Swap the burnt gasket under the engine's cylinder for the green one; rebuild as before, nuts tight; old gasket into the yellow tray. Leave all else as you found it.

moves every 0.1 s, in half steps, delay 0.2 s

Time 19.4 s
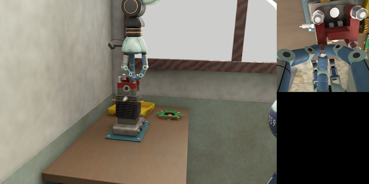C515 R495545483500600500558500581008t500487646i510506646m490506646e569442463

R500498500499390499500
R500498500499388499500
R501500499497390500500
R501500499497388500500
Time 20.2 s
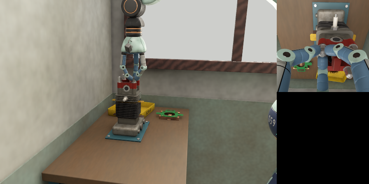C515 R495545483500600500412500548008t500488646i510506646m489506646e569442463

R500498500499390499500
R500498500499388499500
R500500500500390500500
R500500500500386500500
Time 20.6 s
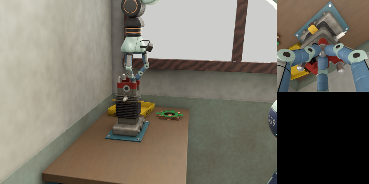C515 R495545483500600500406500465008t500487646i510506646m489506646e569442463

R500498500499388499500
R500498500499388499500
R500500500499390499500
R500500500500388500500
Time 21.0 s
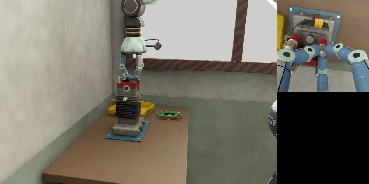C515 R495545483500600500465500406008t500487646i510506646m490506646e569442463

R500498500499386501500i486491491m515493491
R500498500497388500500
R500500500499388499500
R500500500500398500500
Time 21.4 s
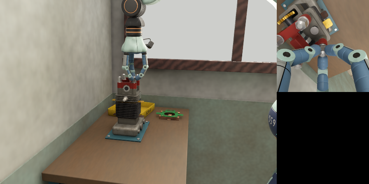C515 R495545483500600500548500412008t500487646i510506646m490506646e569442463

R500500500500436500500
hold
hold
hold
